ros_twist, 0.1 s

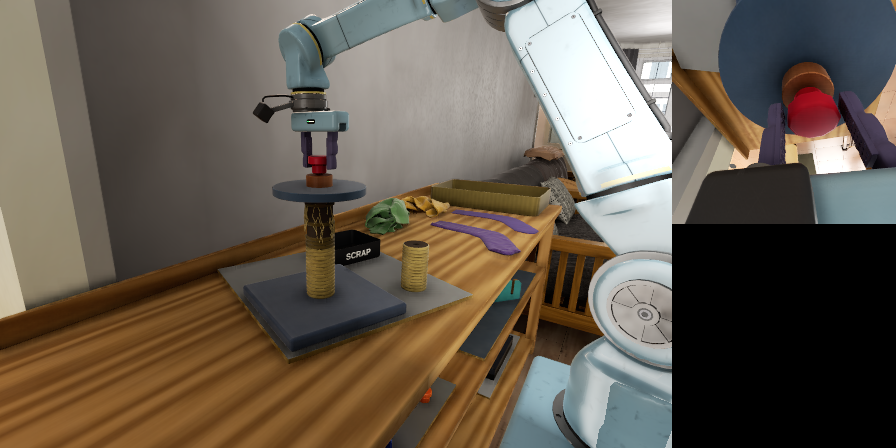R 582 -31 295, -1 0 -100, -100 3 1, 46. Camera 127 489 361, 58 -77 -26, -80 -60 0

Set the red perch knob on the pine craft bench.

twist: {linear: {x: -0.018, y: -0.049, z: 0.002}, angular: {x: -0.09, y: 0.03, z: -2.09}}
gripper: {position: 0.046}
